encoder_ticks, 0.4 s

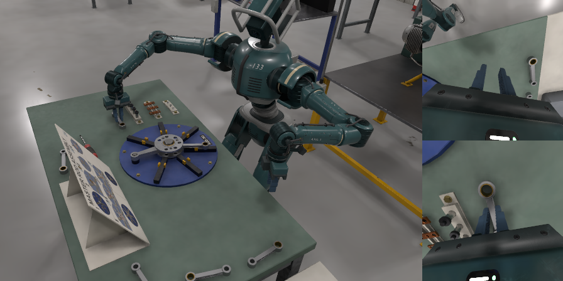R joints 96 49 -114 70 -79 73 -63, 548 -383 25, 1 0 -100, 99 -16 1, 14. L joints 79 80 -69 103 90 -100 -13, 405 432 139, 1 0 -100, 59 81 0, 28. Torso joints 405. Base. Camera 1131 926 955, -53 -59 -60, -77 64 4
3141,2609,750,2840,1145,2878,1335,14,2948,2953,1262,3223,3075,910,1904,28,405,0,0,2048

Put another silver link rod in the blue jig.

3226,2606,744,2870,1168,2946,1610,0,2948,2954,1262,3223,3076,910,1903,28,405,0,0,2048
